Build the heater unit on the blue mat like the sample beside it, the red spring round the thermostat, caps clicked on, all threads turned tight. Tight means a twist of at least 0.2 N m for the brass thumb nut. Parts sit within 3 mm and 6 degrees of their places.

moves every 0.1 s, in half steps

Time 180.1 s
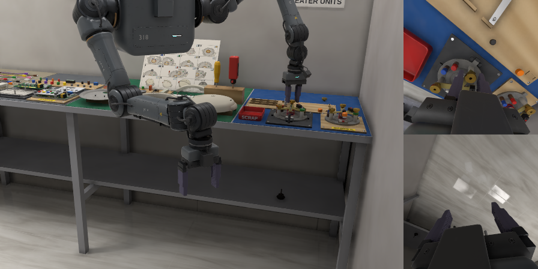C519 R498635515500600500414500449094e436588581 L600617694500600500595500532033e573480717

L500500502500384500500
L500500502500384500500
L500500500500384500500
L500500500502382500500
L500500500502382500500
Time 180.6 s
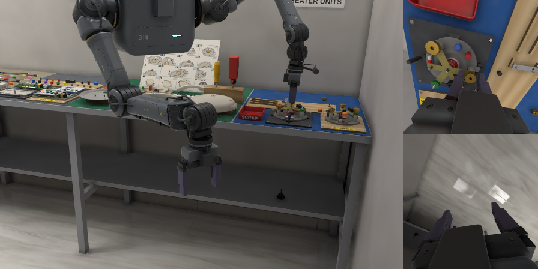C519 R498635515500600500414500449094e436588581 L600617694499600500512500599033e571483723

L500500500500384498500
L500500500500384498500
L500500500500384500500
L500500500500384500500
L500500500502382500500
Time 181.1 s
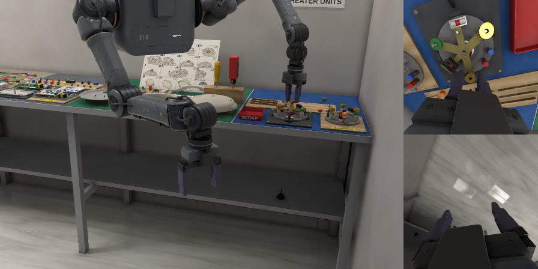C519 R498635515500600500414500449094e436588581 L600617694500600499416501555033e569487728

L500500500500382500500
L500500500500384500500
L500500500500384500500
L500500500500384500500
L500500500500382500500
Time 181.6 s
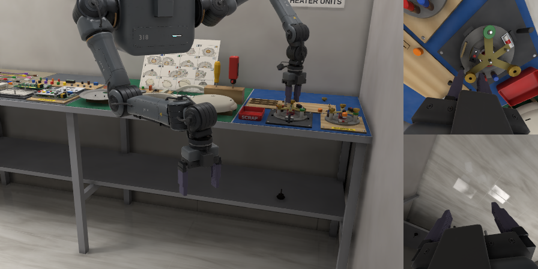C519 R498635515500600500414500449094e436588581 L600617694500600500414500449033e568490732

L500500500500382500500
L500500500500384500500e495520514
L500500500500384500500
L500500500500400500481
L500500500500482500500
